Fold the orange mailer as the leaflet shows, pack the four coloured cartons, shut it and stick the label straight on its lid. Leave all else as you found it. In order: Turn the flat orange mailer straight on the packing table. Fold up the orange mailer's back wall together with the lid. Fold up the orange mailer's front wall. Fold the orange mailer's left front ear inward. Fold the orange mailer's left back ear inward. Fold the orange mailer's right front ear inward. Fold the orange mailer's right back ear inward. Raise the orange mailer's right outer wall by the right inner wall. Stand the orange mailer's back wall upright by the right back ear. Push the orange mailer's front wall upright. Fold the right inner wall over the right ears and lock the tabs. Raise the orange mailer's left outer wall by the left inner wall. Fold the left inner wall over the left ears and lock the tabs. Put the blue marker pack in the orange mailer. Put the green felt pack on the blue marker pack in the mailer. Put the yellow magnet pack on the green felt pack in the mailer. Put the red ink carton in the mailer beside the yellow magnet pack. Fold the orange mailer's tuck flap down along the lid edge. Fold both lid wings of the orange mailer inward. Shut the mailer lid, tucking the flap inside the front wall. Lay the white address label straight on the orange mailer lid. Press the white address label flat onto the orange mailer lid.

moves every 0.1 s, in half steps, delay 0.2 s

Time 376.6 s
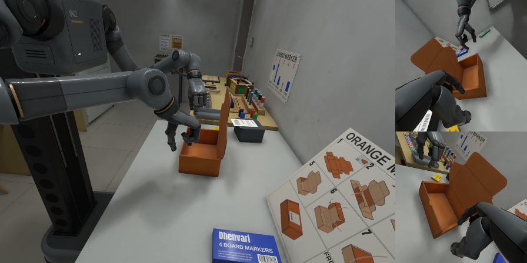C527 R495573374499600500588501547026t517517624i526575625m506544575r487540567e400522312 L504572450501600494460506591025t516482624i526425625m506456575r487460567e420556512

Lt501525498i502477498m500445542r497453552
Lt501517497m500449524r495440536
Li501493498m500464506r496453512
Lm500484499
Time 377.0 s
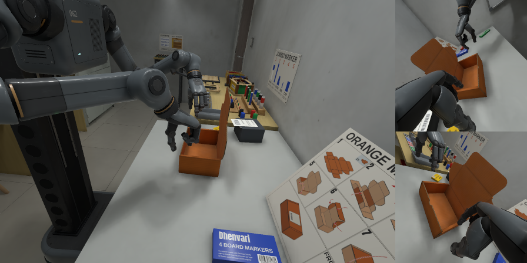C527 R495573374499600500588501547026t517517624i526575625m506544575r487540567e400522312 L504572450501600494460506591072t516505624i528401626m506430619r487446610e420556512

Lr499487498
hold
Rt500496501i501506502m500500506r500500502 Lm500499500
Rt500487501i502517502m500504524r501497516
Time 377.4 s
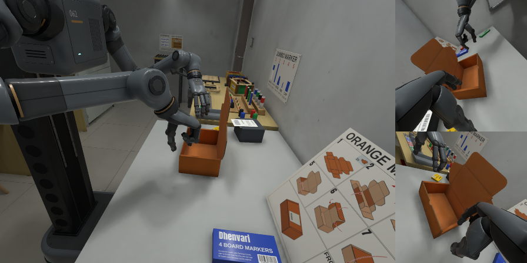C527 R495573374499600500588501547026t517517624i526575625m506544575r487540567e400522312 L504572450501600494460506591096t517512622i529394624m506394625r483398622e420556512

Rt500478500i502522500m500529543r499517544
Rt500476498i502521498m500552541r497549552
Rm500552525r495563536
Rt500490498i501507499m500533507
